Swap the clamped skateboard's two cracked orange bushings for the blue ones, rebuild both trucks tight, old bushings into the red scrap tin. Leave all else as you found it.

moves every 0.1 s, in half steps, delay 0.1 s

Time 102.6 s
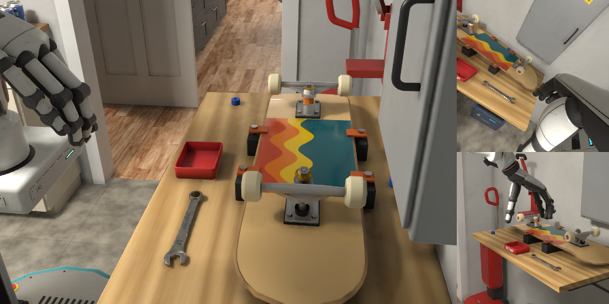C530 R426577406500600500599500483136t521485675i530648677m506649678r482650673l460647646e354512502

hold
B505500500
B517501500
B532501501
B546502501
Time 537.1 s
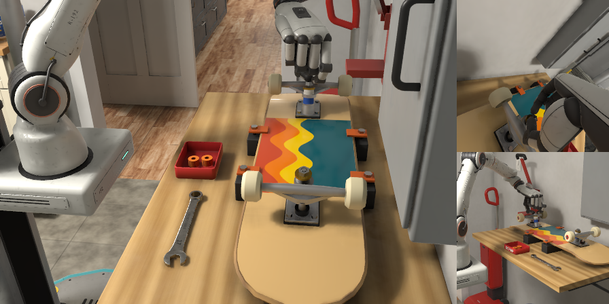C530 R546612517500598481535482408002t524549655i526582657m509564589r485561580l468559572e438528516

Rm500500501r500500501
Rt500497500i500502500r499500500
Rt500497500i500503500r500500499
R497498499t500495500i499506500m500500501r500500501l500500501
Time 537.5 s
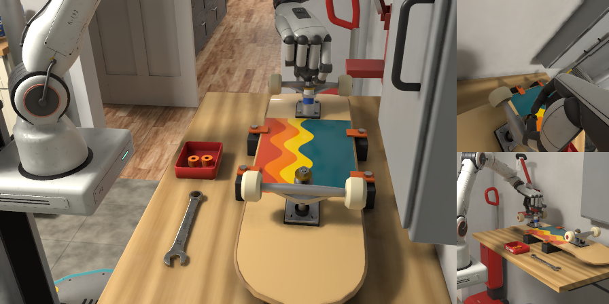C530 R545613517500598481535482408005t524548655i526583657m509564590r485561580l468559573e438528516

Rt500495500i499507500m500498507r501497504l500500504
Rt500497500m500497510r500496506l500499505
Rm500498511r500496506l502497507
Rm500500508r500499508l501499504
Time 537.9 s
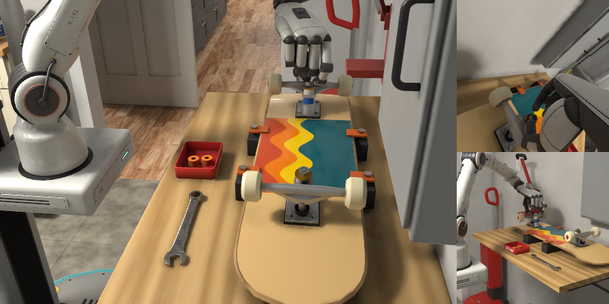C530 R545613517500598481535482408012t524543655i525590657m509562598r486557585l468558577e438528516

hold
Rr500501505l500500502
R498486501m500500501l500500502
R497472503l500500502
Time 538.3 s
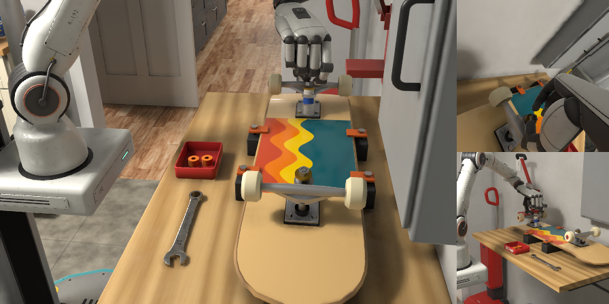C530 R545613517500598481535482408012t524543655i525591657m509562604r486557593l469557581e438528516

R497456508l501499502
R495448509l501499501
R497448508l501499501
R496458506l501499501
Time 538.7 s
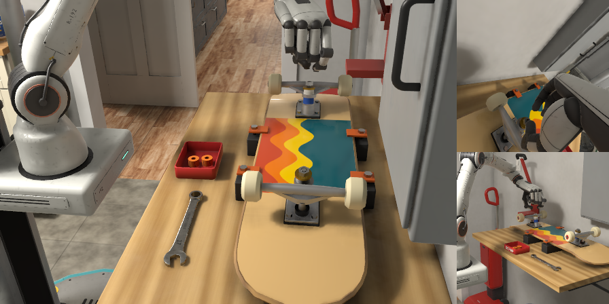C530 R545603519500598481535482408012t524543655i525591657m509562605r486557594l469556583e437527516

R497476503
R498490501
hold
hold
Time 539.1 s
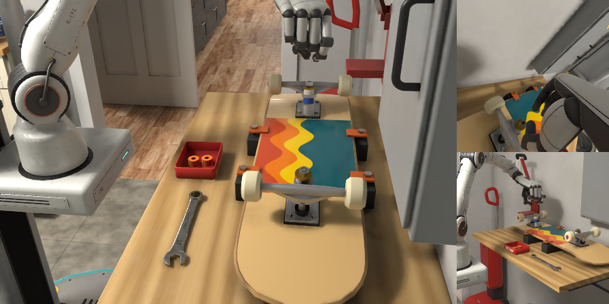C530 R545599520500598481535482408012t524543655i525591657m509562605r486557594l470555584e436527516

hold
hold
R497498497
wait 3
Rt500497503i499504505m499500504
Rt500485515i498519517m498503524
Rt500467522i500539521m497529556
Rt500453516i508543513m498561562
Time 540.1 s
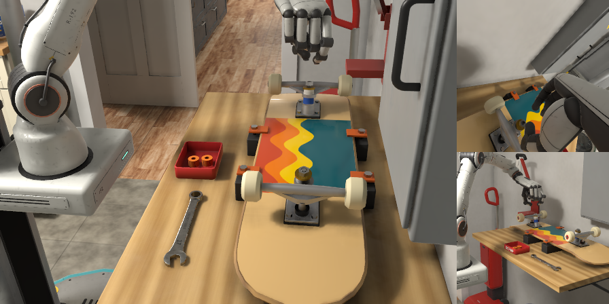C530 R545599520500598481535482408030t524532666i523606671m508562623r486557594l470555584e436526516

Rt499461505i508529503m500574544
Rt497478498i508516498m503556515
Rt497490497i504508498m503530501
Rt498496499i502504499
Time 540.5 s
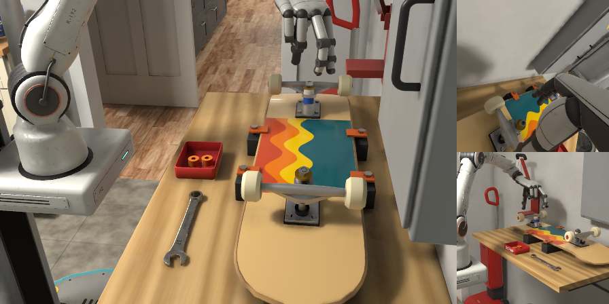C530 R545599520500598481535482408136t522487676i533646678m508642679r486557594l470555584e436526516

hold
hold
R497500497499488503500t500503501i500495501m500497500
R497502497500474504500t500508501i500489501m500491500
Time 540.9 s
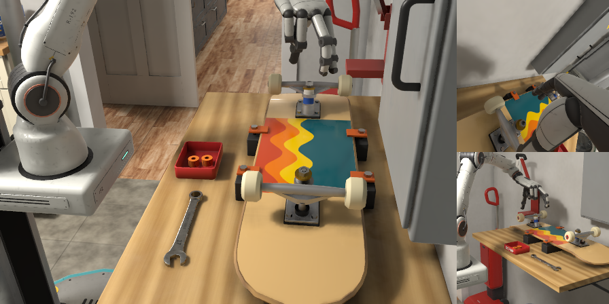C530 R545599520500598481536482408136t521484675i534648677m509649678r486557594l470555584e435526516

R497502497501470506500t500513501i500487500m500487500
R497502497500470504500t500513500i500489499m500487500
R497502497500470504500t500511500i500489500m500487500
R496500495500470504500t500512500i500487500m500487500
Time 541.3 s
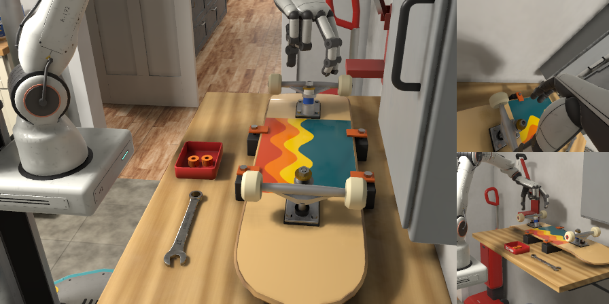C530 R545600520500598480556484419112t521500677i534632678m509634678r486557594l470555584e430522512

R496500495500470504500t500514500i500486500m500488500
R497502497500470504500t500512500i500488500m500488500
R497502497500470504500t500511500i500487500m500488500
R497502497500468504500t500510500i500488500m500488500
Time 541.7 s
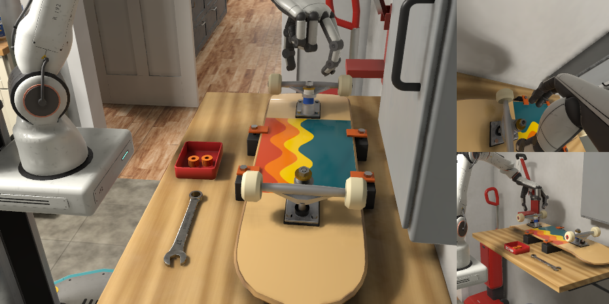C530 R545601520500598480572486432083t521514677i534617678m509620678r486557594l470555584e425520509

R497500497502470504500t500510500i500488500m500488500
R497500497502470504500t500509500i500489500m500488500
R497502497500470504500t500509500i500489500m500488500
R497502497500470504500t500510500i500488500m500488500
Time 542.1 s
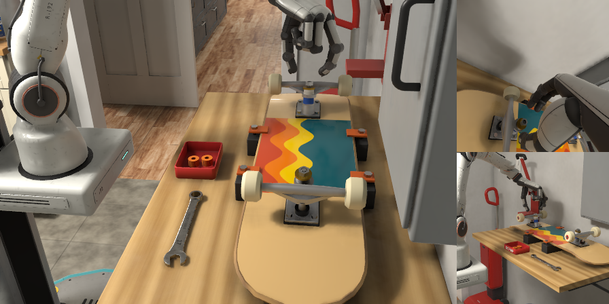C530 R545602520501598479586489450055t521526677i534601678m509604678r486557594l470555584e420517506

R498502496502472504500t500510500i500490500m500488500
R498502494502470504500t500511500i500495500m500495500
R497502497500470504500t500511500i500497500m500495500
R497500497500470504500t500502499i500497499m500498499r500500499
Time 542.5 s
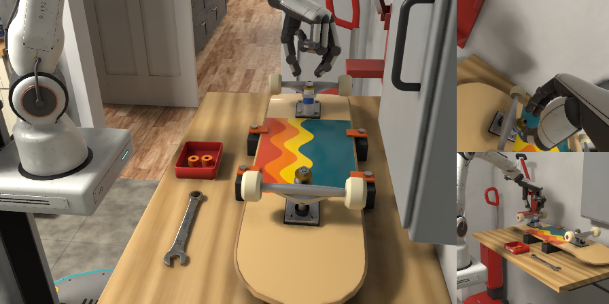C530 R545603519501598479596493471029t521538677i534588678m509590678r486557594l470555584e416515503

R497502497502470504500t500501500i500499500m500498500r499500500
R496504495502472506500t500501500r499500500
R495510493502480504500t501508499i499498500m500498500r500500498l500500499
R498516494t500502500i500501500m500499500r501500500l500500501
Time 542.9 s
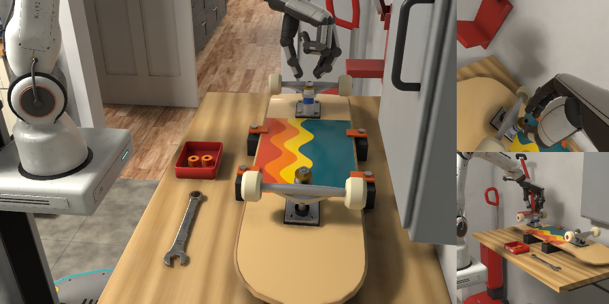C530 R544604519502598479600497493023t521543677i534587678m509588678r485557594l470555584e414515501

R497524493500498500500t500502500i500499500m500499500l501500500
R497524493t499498500i500501500m500501500r500500501l500500501
R498514494t500499500
Ri500501500
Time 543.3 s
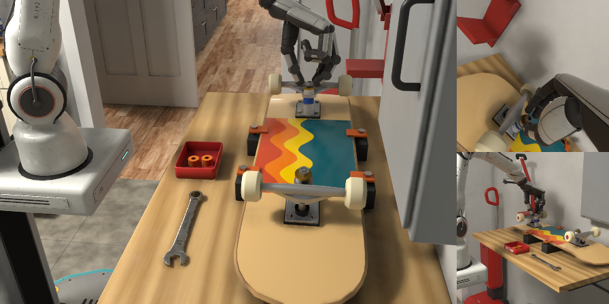C530 R544609518502598479600497498018t522546676i533586678m509586678r486557594l470555585e414515500

R497498499l501500500
hold
Rt500502500i500498500m500498500
R497498499500502500500t500504500i500496500m500496500
R497498499502504499500i500496500m500496500
R499498498501506497500t500503500i500496500m500496500
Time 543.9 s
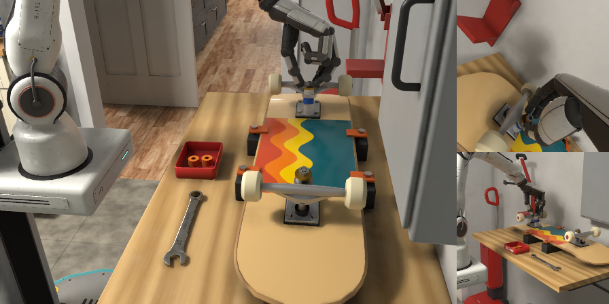C530 R544609518502598479600497497015t522548676i533584678m509584678r486557594l470555585e414515500

R499498498499510498500t500503500i500496500m500501500
R497500499498516496500t500499500i500500499m500501500
R497500499498526494500t501510497i499496498m500496498r500500498l500500498
R497500499498550490500t502522492i498491496m499489495r500500496l501500496
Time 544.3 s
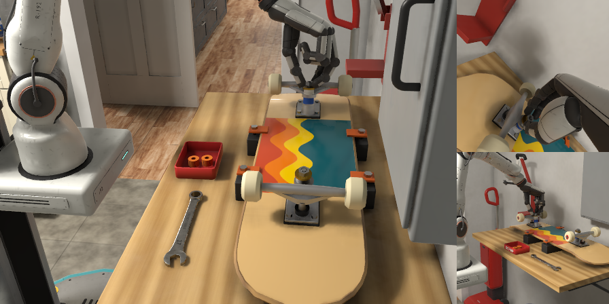C530 R544609518502598479599495489012t521549677i534582678m509584678r486557594l470555585e415515501

R497500499496572486500t503532487i497484494m499483492r500500496
R500498500495580483500t503530488r500500496l501501496
R500498500495582483500r500500496l501501496
R499498498495580485500r500501496
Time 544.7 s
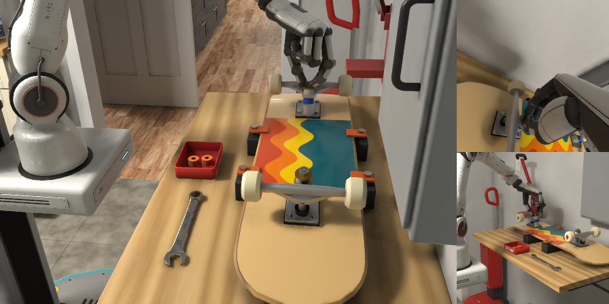C530 R544610518502597476578484440008t521552675i534580677m509583678r486557588l470556580e426520510

R499498498495582485500t504529488i497487495r500501496l500501497
R499498498496580486500m499485493r500501496l500501497
R499498498497574488500t503527489i497488496r500501496l500501497
R499500498499548492500
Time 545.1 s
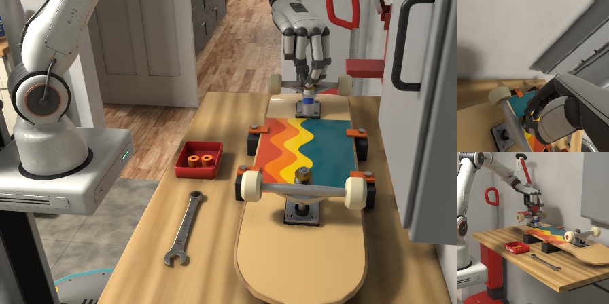C530 R544610518500597474535476409007t521552675i534580677m509583678r486557584l470557576e439529518

R499500498499520498500t503526490m500486493r499501497l500501498
Rt504525490i497488495r499502498l500501498
Rt503524491m500487493l500501498
Rt503523491i497489495r500502499l500501499
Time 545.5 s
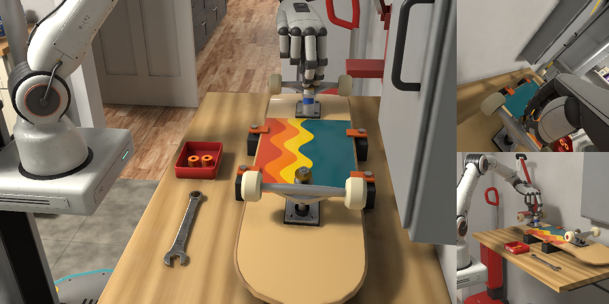C530 R544610518497596473513474404007t522553675i534580677m509582678r486559580l469559573e446535521

Rt502516495i498492498m499491496
R497496497502496499500t501506498i499497499m500496498r499500500
R497496497503492501500t500499500i501500500m500501500r500499500l500499501
R497496497501488502500i500501500
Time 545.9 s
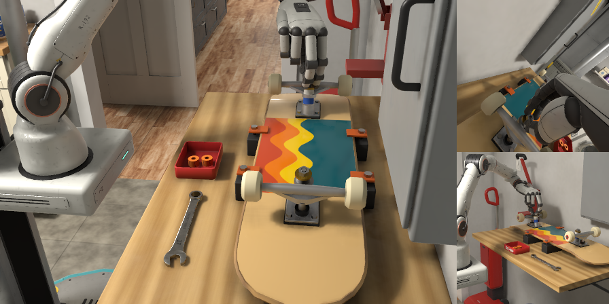C530 R544610518497596474515474405009t522551676i534581678m509582677r486560580l469559572e445534521

R497496497502482504500t500499500i500502500m500503500
R497496497501458508500t500499500i500503500m500503501
R496496495503436512500m500503500
R494496496505422515500t500499499i500501500
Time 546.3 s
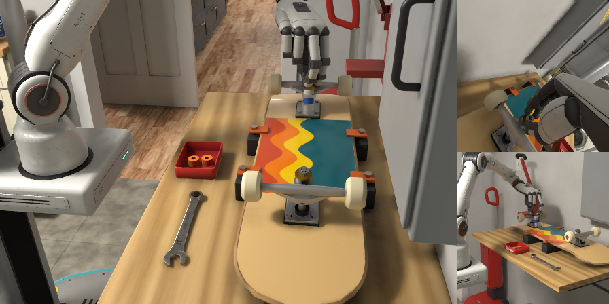C530 R545610518498596474532476408014t522549676i534583677m509585678r486559580l468559573e440530519

R494496496505420515500t499500499
R495496498505420515500t499501499
R497496497506418515500
R497496497506424513500i500501500r500499502l501500502
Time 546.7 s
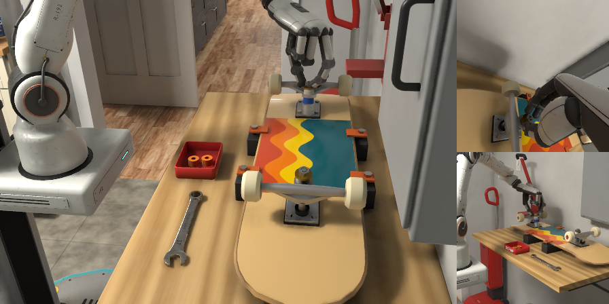C530 R544610518500597475584487447016t522548675i534584677m509587677r486559580l468559573e422518506

R497496497506428513500t500499501i500502500r500499506
R497496499507436512500r500499505l501498507
R497494497506448508500t500499501r499502506l500499505
R498494496505454507500r500499506l500500505
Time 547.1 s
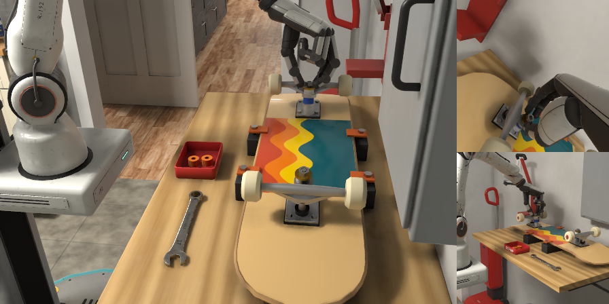C530 R544610518501598478600498494018t521547676i534586677m509587677r486558585l469557578e415515500

R498496496505456507500t500499500r500499507l500500502
R498496496506456508500i500501500r500498505l501500502
R499496498504458509500l501500502
R501496497503458507500r500500501l501500502
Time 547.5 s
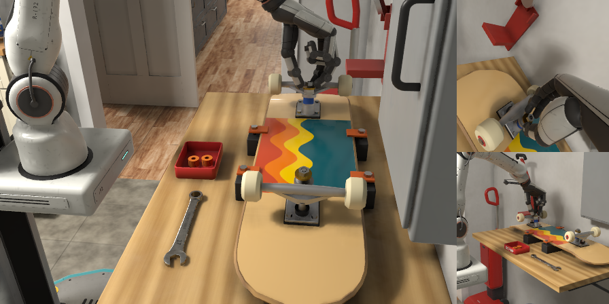C530 R544610518501598480597503523019t521546676i534586677m509587677r486557593l469557581e415515499

R499498498505458507500l500499502
R499496498506454508500l500499501
R499496498504452509500l500499501
R501496497504454509500l501499501
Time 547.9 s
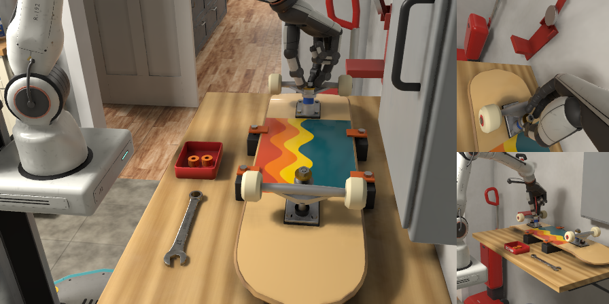C530 R544609518502598482584509553019t521546676i534587677m509587677r486557594l469556584e419516497

R499496498505470507500
hold
hold
R497498499500500500500
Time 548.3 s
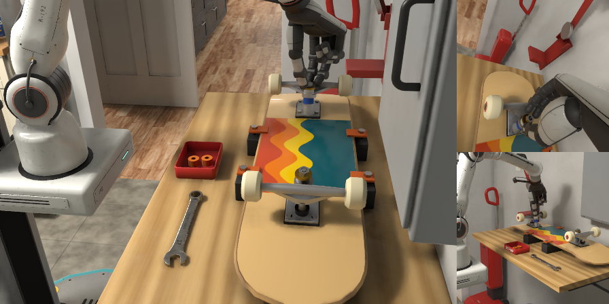C530 R544609518501599484570511570019t521546676i534587677m509587677r486557594l470555584e424517496

hold
Rt500501500m500499500
R497498499500502500500t500503500i500497500m500496500
R497498499500504500500
R497498499499506498500t500503500i500496500m500496500
R497498499499508498500t500503500i500496500m500496500
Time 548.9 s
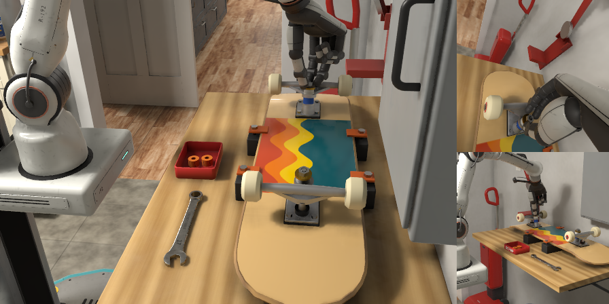C530 R544609517500599484571511569014t521549676i534585678m509583678r486557594l470555584e423517496

R497498499500516496500m500501500
R497500499499524494500i499500500m500499499
R495500498498532494500t501513496i498496498m500494497r500500497l500501497
R496500500497540493500t503523491i498491496m499488495r500500496l501500496
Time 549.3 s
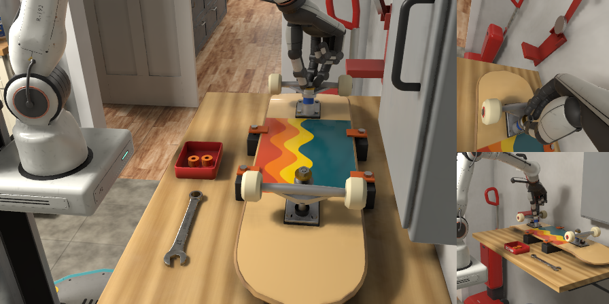C530 R544609517501599483579509561011t521550676i534582678m509582677r486557594l470555584e421516496

R497500499498542490500t504529489i497486495m499487494r500500496l501501496
R497500499498542490500t504529488i497486495m499488494r500500496l501501496
R498500501498542490500t504529488m500488494r500500496
R498500501496542491500m500488495r500501496l500501497
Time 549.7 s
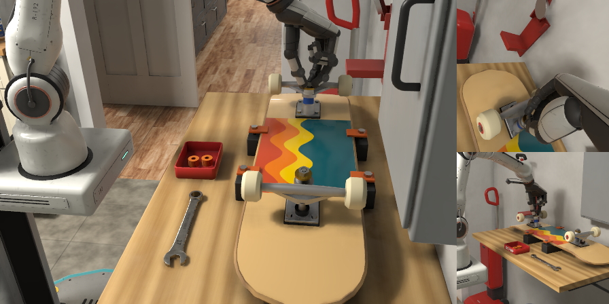C530 R544610517501598482594505534005t522554675i533581677m508578676r486557589l470557579e416515498

R500498500496542491500t503527489i498486495m500489495r500501496l500501497
R500500500496544491500t502526490i498486495r500501496l500501497
R500500500495548489500t502524491i498488496m500490496r499501496l500501497
R500500500495550489500t502523491i497489496m500491496r499501497l500501497
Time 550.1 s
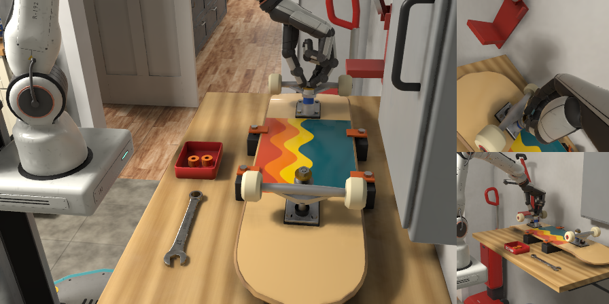C530 R544610518502598480600497498004t522554675i534581677m509578676r486558583l470558575e414515501

R500500500495558489500t502521492i497490496m499492496r499502498
R500500500494568487500t501519493i497491497m499493497r500502498
R502500499495576485500t501518494i498491497
R501500497495578485500r500502499
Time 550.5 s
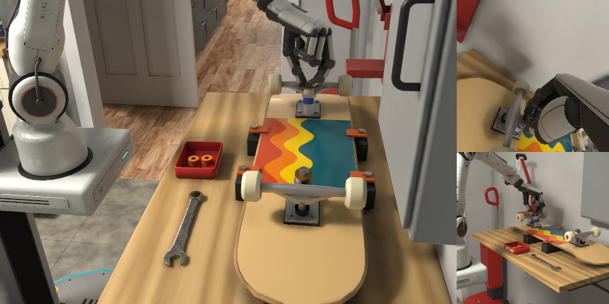C530 R544610518502597478588488454005t522553675i534581677m508578676r486560580l469559572e422518507

R501500497494578485500
R501500497494580487500i498492497m500495497
R501500497494578487500
R501500497494578487500t501517494i498493498m500495498
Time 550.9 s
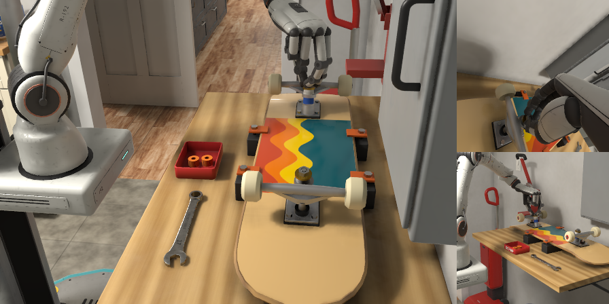C530 R544610518500597476552479417005t522552676i534580677m508578676r486561580l469559572e433524515

R499500498496558491500i498494498
R498500496498528496500t502517494i498493497
Rm500494497
hold
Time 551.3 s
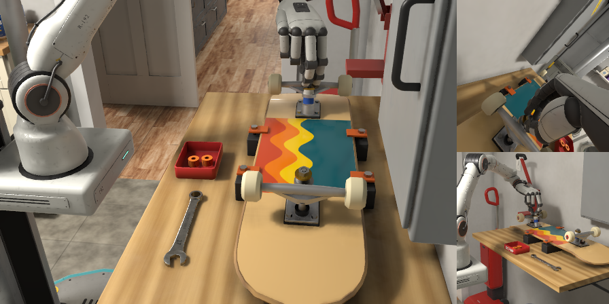C530 R545610519498597474514474404005t521552676i534581677m508578676r486561580l469559572e445534521

Rt502518493i498492497m500493497
hold
R497498497501498502500t501509498i499496499m500497499
R497498497501494502500t500500501i500501500m500501500
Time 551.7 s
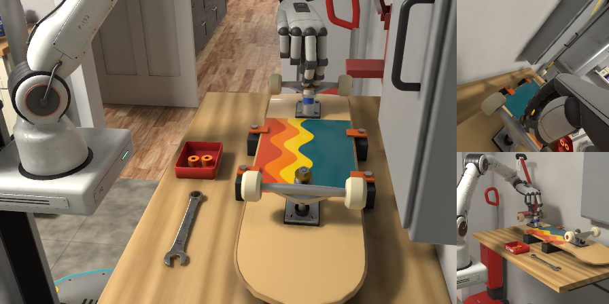C530 R545610518498596474514474404005t522552675i533581677m508578676r486561580l469559572e445535521

R496496495501490502500t500499500
R496496495502486504500t500499500i500502500m500502500
R497498497501466508500t500499499i500502500m500503500
R497498497501440513500t499498499i500503500m500504500
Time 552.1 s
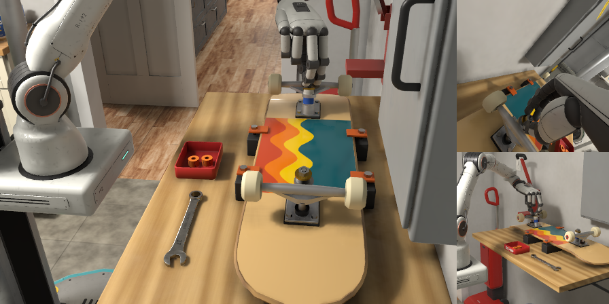C530 R545610518498597474529476407011t522549676i534583677m508580676r486561580l469559572e441531519

R494496496504426514500i500501500
R494496496505420515500
R495496498505422515500
R497496497505422515500
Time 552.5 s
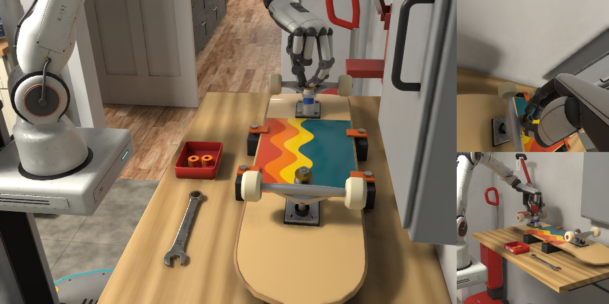C530 R544610518500597475577484438015t521547675i534584677m508583676r486561580l469559572e426520510

R496496495506422515500i500501500m500502500r500497504l500498504
R496496495506428513500t500499501i500502500m501503501r501496505
R497496497505434511500r501496505
R498496496507444510500r500498504l501500502
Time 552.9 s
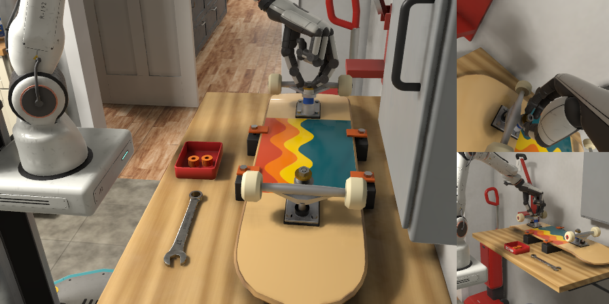C530 R544610518501597477599496487018t521546676i534586677m509585677r487557585l469557576e416515502

R498496496506452508500i500501501m500501501l501500502
R498496496505456507500r499500503l500500502
R498496496505458507500m500501500r500500503l500499502
R498496496504458509500m500501500r500500503l500500502
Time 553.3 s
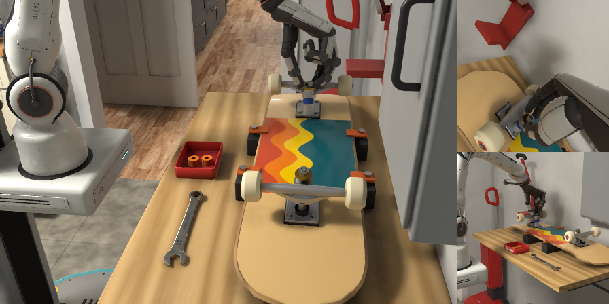C530 R544610518502598480598502520019t521546676i534587678m509586678r486556589l469557579e414515499

R498496496504458509500r500500503l500500502
R499496498504458509500r500500503l501500502
R501498497504456509500l500500502
R501498497504454509500r500501502l500500502
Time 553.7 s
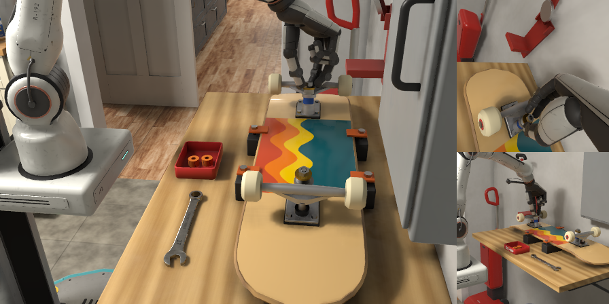C530 R544609518501598481586509550019t521546676i534587678m509587678r486556592l469557581e418516497

R499498498504452509500l500500502
R499496498505464507500t500499500
R499496498504484505500l501499501
R497498499503496501500l501499501
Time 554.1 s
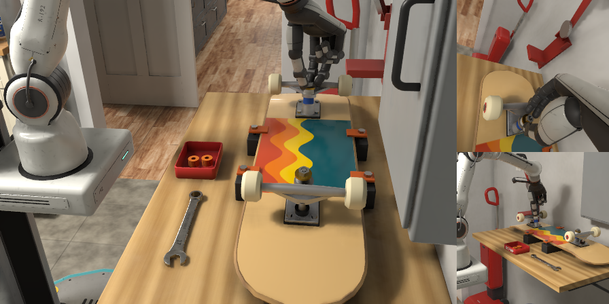C530 R544609517501599483571511570020t521546676i534587678m509587678r486557594l469556583e423517496

Rl501499501
Ri500499500
R497498499500502500500t500505500i500494500m500495500
R497498499500504500500
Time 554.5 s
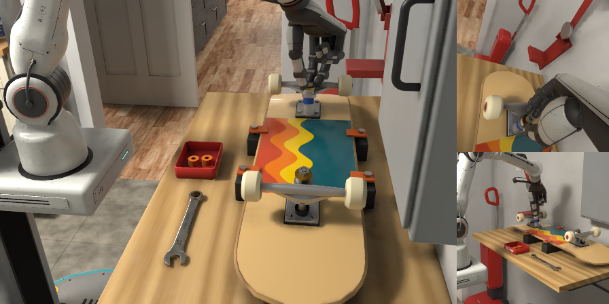C530 R544609518501599484571511570020t521546676i534586678m509587678r486557594l470555584e424517496

R497498499500506500500i500495500m500495500
R497496499499508498500t500499500i500499500m500499500
R497498499498512496500t501511496i499494497m500494497r500500498l500500498
R497500499500520496500t503522493i498489496m499490495r500500496l500500496
